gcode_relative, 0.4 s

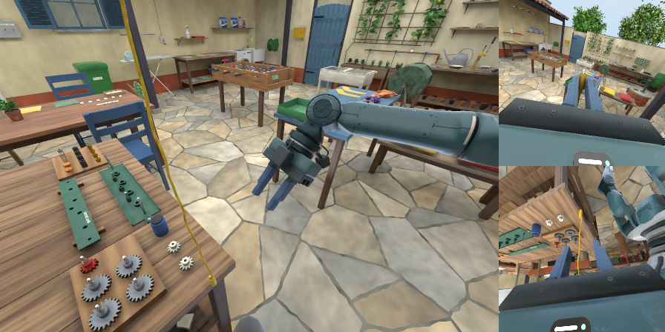R 423 -34 276, -31 54 -78, -83 -55 -6, 40. L 422 134 782, 93 -37 4, -37 -93 -1, 13. Base. Head 0 35. Camera 117 0 577, 82 0 -58, 0 -100 0

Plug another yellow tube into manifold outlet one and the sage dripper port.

T1 G91 G1 X8.2 Y39.2 Z-17.2 A9.5 B7.3 C-8.8 S40.3
T2 G91 G1 X0.1 Y0.1 Z104.8 A-3.3 B-7.7 C0.0 S0.3
